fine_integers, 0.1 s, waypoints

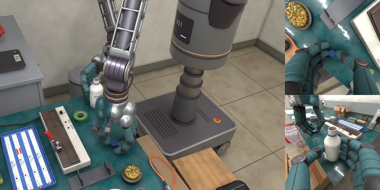R 712 134 62, 61 72 -34, 76 -65 0, 57, tips 0 -43 232, 37 38 234, 0 42 235, -37 40 234. L 751 401 28, 1 0 -100, 77 -64 0, 27, tips 0 27 231, 37 -24 233, 0 -28 234, -37 -26 233. Camera 1103 1085 907, -43 -64 -63, -87 49 9
71175,13358,6227,-20349,-9420,-14235,5700,0,-4347,23214,3685,3817,23422,0,4184,23456,-3685,3969,23427,75064,40129,2849,-28436,-13344,-104,2682,0,2739,23068,3685,-2356,23329,0,-2773,23442,-3685,-2569,23346

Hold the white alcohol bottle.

71199,13316,6032,-20283,-9387,-14287,3942,0,-2713,22762,3685,3202,23287,0,3422,23294,-3685,3254,23285,74965,38704,7141,-28443,-13201,-89,1072,0,1548,22716,3685,-1720,23182,0,-1511,23102,-3685,-2049,23209
